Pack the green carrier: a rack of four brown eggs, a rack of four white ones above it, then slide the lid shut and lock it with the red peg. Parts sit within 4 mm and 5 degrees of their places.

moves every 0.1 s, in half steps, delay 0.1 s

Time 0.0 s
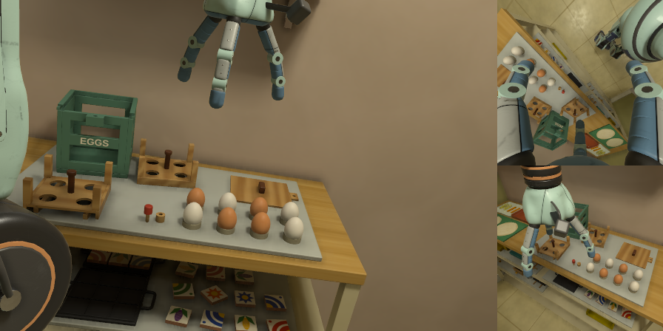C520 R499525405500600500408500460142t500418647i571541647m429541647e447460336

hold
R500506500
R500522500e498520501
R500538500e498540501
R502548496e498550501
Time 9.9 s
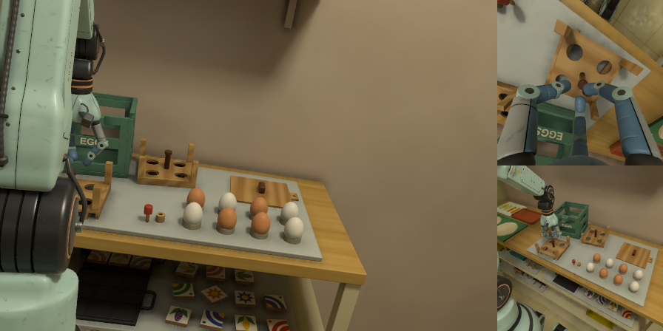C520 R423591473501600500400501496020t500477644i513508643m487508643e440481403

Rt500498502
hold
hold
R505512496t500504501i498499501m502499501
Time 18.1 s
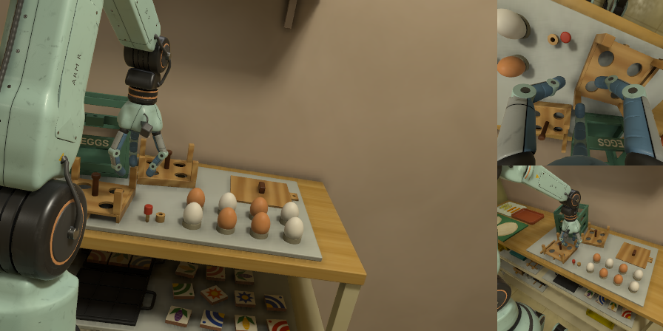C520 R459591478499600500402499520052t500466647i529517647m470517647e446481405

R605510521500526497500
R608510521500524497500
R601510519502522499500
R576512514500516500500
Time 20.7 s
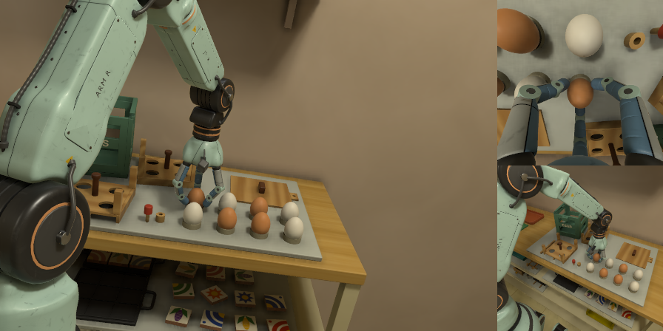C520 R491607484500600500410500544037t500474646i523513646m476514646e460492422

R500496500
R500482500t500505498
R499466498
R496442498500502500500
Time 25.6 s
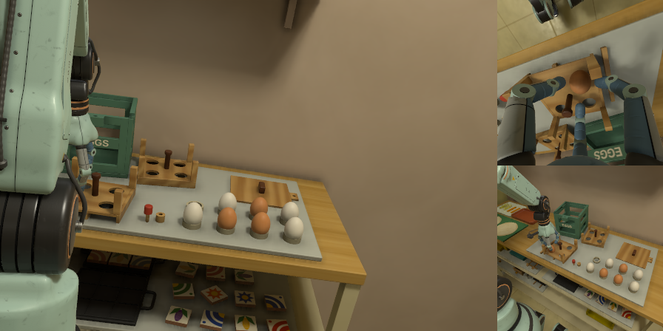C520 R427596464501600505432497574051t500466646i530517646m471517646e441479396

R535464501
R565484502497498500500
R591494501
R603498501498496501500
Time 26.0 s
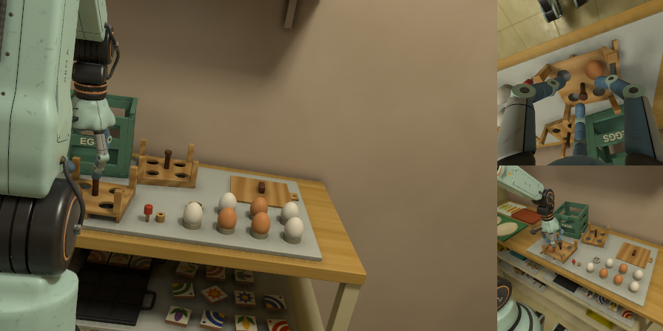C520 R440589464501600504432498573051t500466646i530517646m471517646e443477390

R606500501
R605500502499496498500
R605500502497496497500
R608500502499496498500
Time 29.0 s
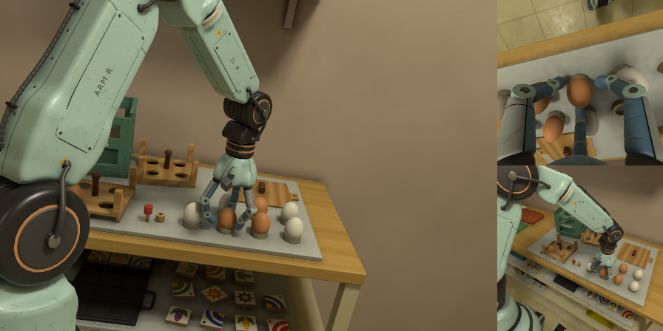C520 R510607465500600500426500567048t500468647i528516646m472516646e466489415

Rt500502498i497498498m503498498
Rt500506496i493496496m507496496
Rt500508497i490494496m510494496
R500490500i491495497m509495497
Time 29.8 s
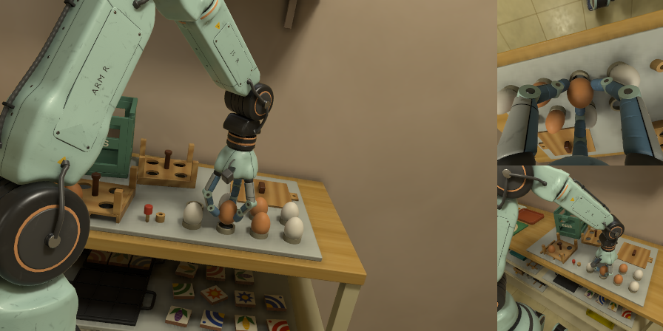C520 R510601465500600500426500567037t500474646i523514646m477513646e464487412

R473432505500492500500
R458450510500492500500
R442468513500490500500
R424484515500490500500
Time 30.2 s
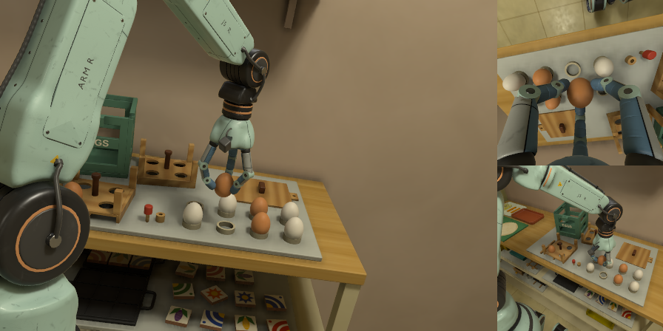C520 R502586467500600501421500562037t500474646i523513646m477513646e455482404

R409496520500488500500
R398500522498486501500t500507497m507494496
R393500523498486501500
R393500523501486502500
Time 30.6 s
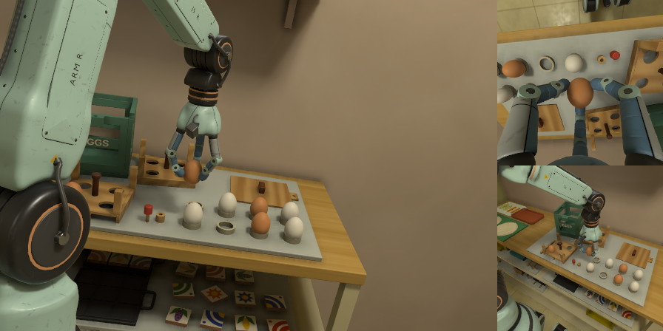C520 R482585471501600500416501554037t500474646i523513646m477513646e449480401

R395500522501486502500
R392500522500486503500
R395500522500488503500
R393500523500486503500
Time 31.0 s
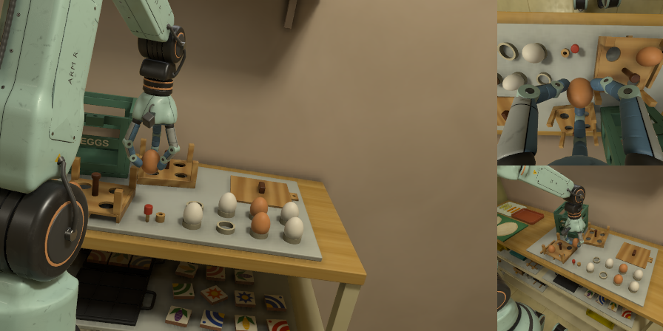C520 R459585476501600500411501545037t500473646i523513646m477513645e445480401

R392500524500486503500
R400504522500488500500
R413512519501488502500
R432528516501490502500
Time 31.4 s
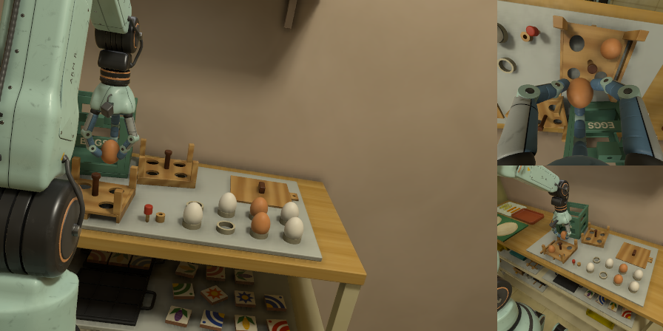C520 R436585481501600500407501536037t500473646i523513646m477513645e442481405

R452548512500492503500
R470554508500494503500
R487548503
R497534500
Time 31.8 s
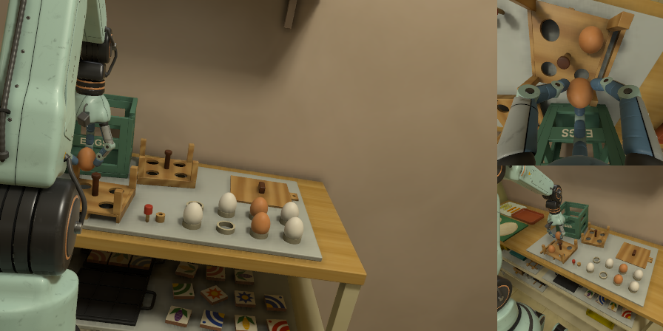C520 R427594483500600500405500531037t500473646i523513646m477513645e440484411

hold
hold
hold
hold
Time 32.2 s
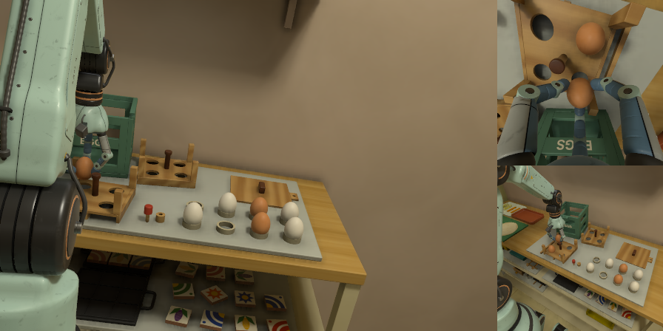C520 R426598483500600500405500531037t500473646i523513646m477513645e439485413

R500518500
R501534502m507495498
R501536502
R500528500
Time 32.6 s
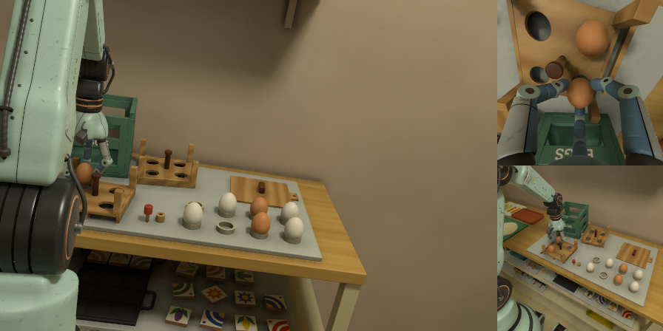C520 R427603483500600500405500531037t500473646i523513646m477513645e439486415

R499514498i492494496m507494497
hold
R500500500
hold
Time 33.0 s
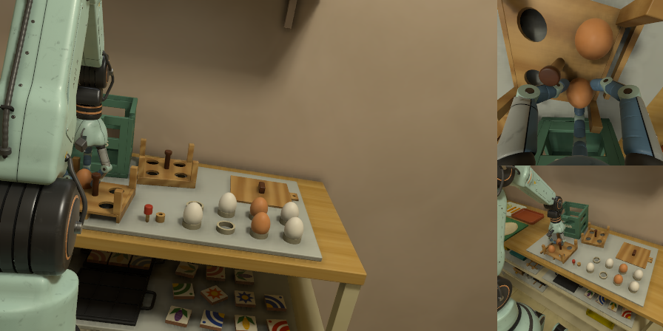C520 R426606483500600500405500531037t500473646i523513645m476512646e438487417

Rt500506498i495495498m506496498
Rt500502499i498498499m502499499
Rt500499500i501501500m499501500
Rt500497500i502502500m497502500
Rt500495500i504502500m496502500
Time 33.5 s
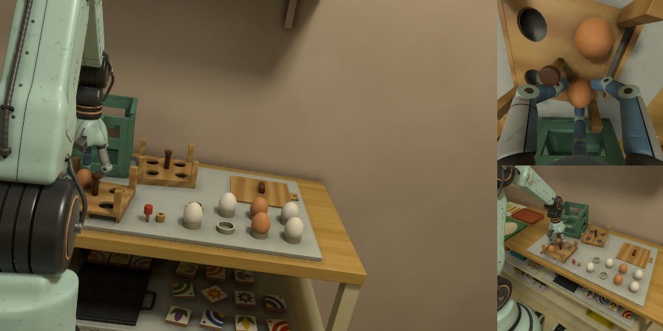C520 R426606483500600500405500531040t500472646i524514646m475513646e438487417

Rt500496500
Ri503502500
Rt500499500m498502500
R500498500i502501501m499502501
R500482500t500499501m499502501
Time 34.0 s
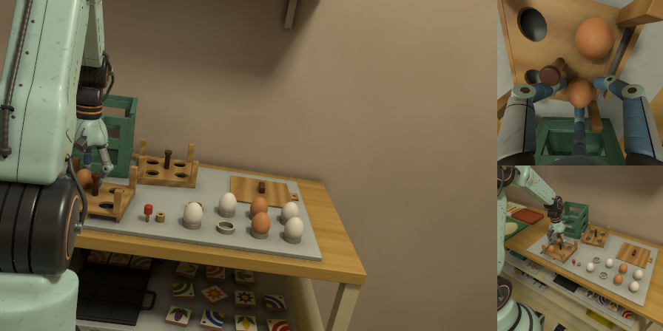C520 R427606483500600500405500531049t500467646i528516646m472515646e438487417

R500462500i501501501
R500438500t500499500
R504426499
R523440499
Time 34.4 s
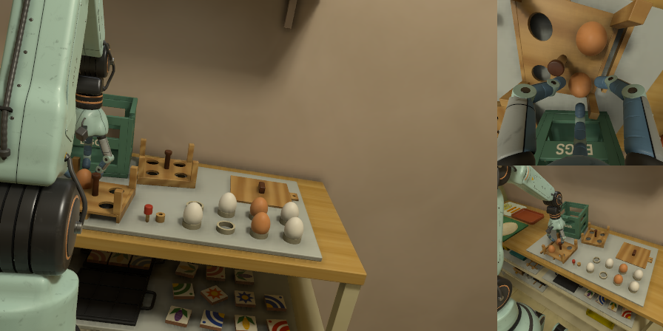C520 R426598483500600501405499531051t500466647i529517647m471517647e439485412

R548464501
R576486503
R599496502499498498500
R610498503
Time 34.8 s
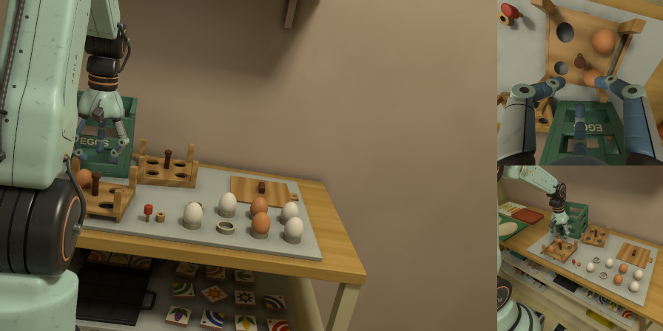C520 R436589483499600500405499531051t500466646i529517647m471517647e442483408

R612498501
R609500501
R610502503502498499500
R613502503
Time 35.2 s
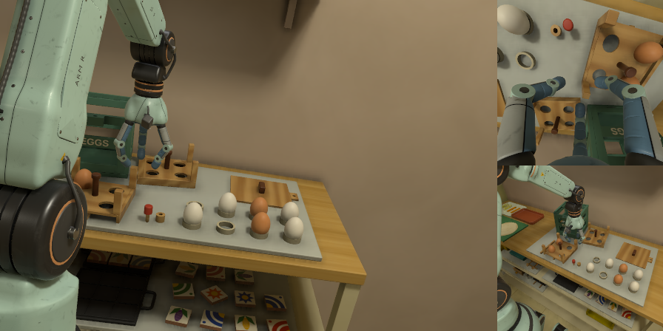C520 R460588483499600500405499530051t500466646i529517647m471517647e447483409

R612500501
R612500501
R610500503
R610500503499498498500
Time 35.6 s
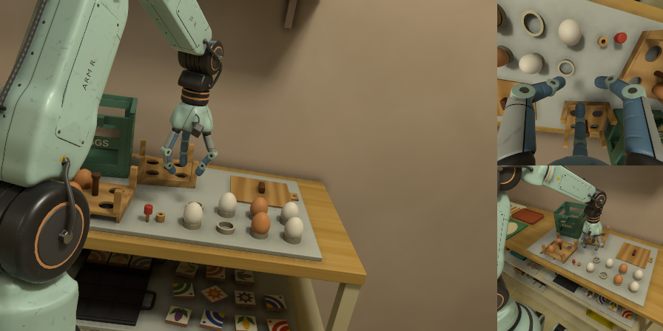C520 R488589484499600501404499529051t500466646i529517647m471517647e457487414

R610500503
R612500501
R609502501
R598510503
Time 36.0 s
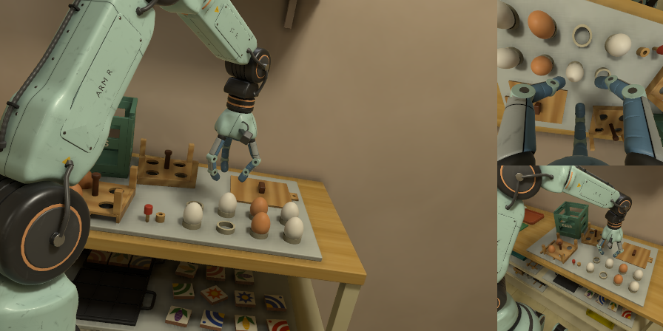C520 R513589485499600500404499528051t500466646i529517647m471517647e468493420

R582520503500498497500
R555530503
R527534501
R507522499
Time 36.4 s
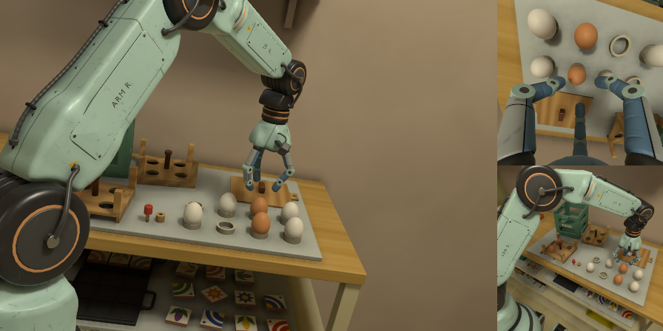C520 R528594485500600500404500527051t500466646i529517647m471517647e476498424

hold
hold
hold
R498514501
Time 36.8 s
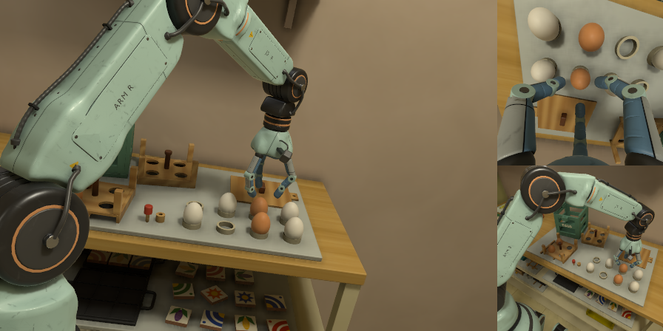C520 R529595485500600500404500527051t500466646i529517647m471517647e476499424

R498528501
R500542500
R500548500
R500540500
